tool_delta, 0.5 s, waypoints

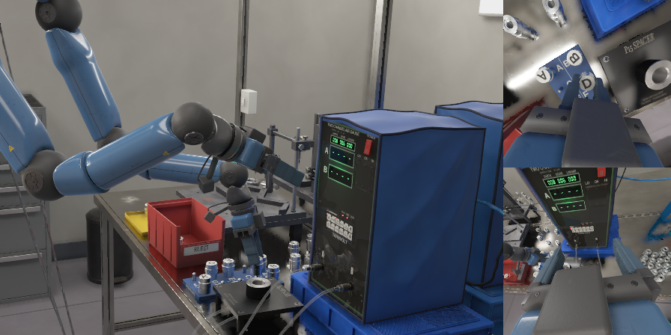R 68 310 1215, 73 49 49, 56 0 -83, 94. L 36 622 1545, 29 95 -7, -24 0 -97, 29. Base. Camera 707, 1 24 97, 100 -4 0

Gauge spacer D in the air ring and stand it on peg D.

R500500500 L498499507500500500471 B500500500
